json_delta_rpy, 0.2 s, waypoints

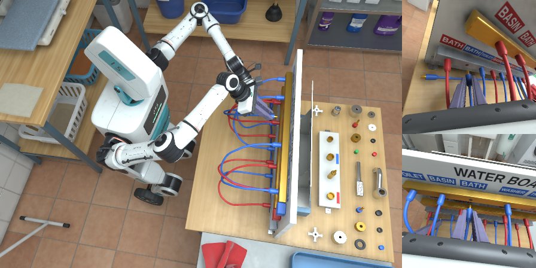R 596 95 1088, 62 9 -78, 15 -99 0, 16. L 571 242 873, 70 -40 -60, 11 -76 64, 16. Base. Camera 607 -512 2159, -20 38 -90, 95 31 -8

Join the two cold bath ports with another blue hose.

{"right": {"position": {"x": 5.5, "y": 0.4, "z": 0.5}, "rotation": {"roll": 0.5, "pitch": 0.1, "yaw": 0.0}, "grip": 0.00}, "left": {"position": {"x": 6.8, "y": 1.2, "z": 0.0}, "rotation": {"roll": 0.6, "pitch": -0.4, "yaw": 0.5}, "grip": 0.00}, "base": {"forward": 0.2, "left": 0.0, "turn_left": 0.0}}
